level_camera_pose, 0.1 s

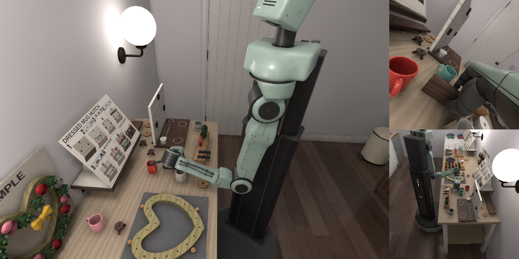R -110 850 862, 6 97 23, 8 -23 97, 15, tips 21 32 148, 20 78 150, 8 54 76, -13 52 68. Base. Camera 896, 0 58 81, 100 1 0
R472712466506597523508477597015t500500500i500500500m500500500r500500500 B500500500

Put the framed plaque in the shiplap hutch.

R472712466506597523508477597017t500499500i500501500m500499506r500498505
